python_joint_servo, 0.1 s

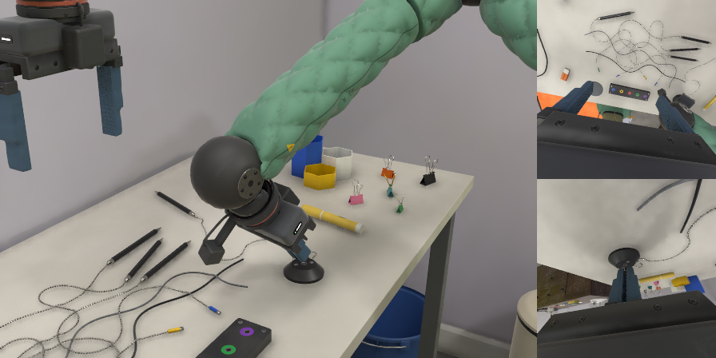R joints 123 38 -130 124 -80 103 -3, 600 -298 42, -15 -62 -77, 97 -23 0, 3. L joints 115 31 -91 102 113 -96 72, 710 -6 278, 0 1 -100, 0 -100 -1, 110. Torso joints 463. Camera 242 400 482, 47 -80 -39, -86 -51 0
right.servo_j([2.155, 0.668, -2.270, 2.158, -1.393, 1.801, -0.053])
right.gripper.move(0.003)
left.servo_j([2.007, 0.536, -1.592, 1.772, 1.972, -1.667, 1.260])
left.gripper.move(0.110)
torso.move(0.463)

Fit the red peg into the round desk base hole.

right.servo_j([2.151, 0.668, -2.271, 2.159, -1.396, 1.798, -0.050])
right.gripper.move(0.000)
